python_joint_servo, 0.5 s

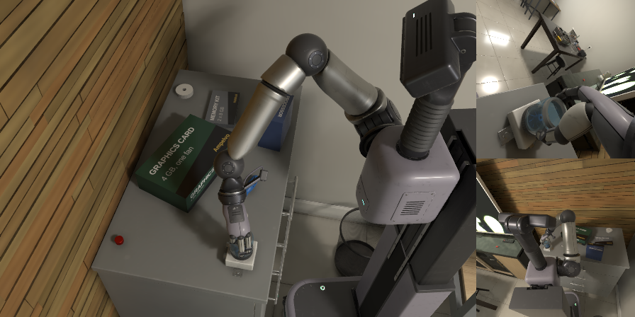R joints 140 5 28 104 27 -36 -101, 421 66 82, 1 0 -100, -13 99 0, 51, tips 11 6 104, 20 70 105, 5 69 105, -8 37 47. Torso joints 828. Base. Camera 464 620 1048, -4 -64 -76, -100 5 1
arm.servo_j([2.445, 0.079, 0.494, 1.820, 0.467, -0.621, -1.755])
arm.gripper.move(0.051)
arm.move_thumb(0.011, 0.006, 0.104)
arm.move_index(0.020, 0.070, 0.105)
arm.move_middle(0.005, 0.069, 0.105)
arm.move_ring(-0.008, 0.037, 0.047)
torso.move(0.828)
base.move(0.000, 0.000, 0.000)

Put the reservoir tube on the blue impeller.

arm.servo_j([2.682, -0.077, 0.642, 2.174, 1.254, 0.345, -1.156])
arm.gripper.move(0.036)
arm.move_thumb(0.015, 0.018, 0.103)
arm.move_index(0.020, 0.068, 0.105)
arm.move_middle(0.005, 0.066, 0.105)
arm.move_ring(-0.008, 0.037, 0.046)
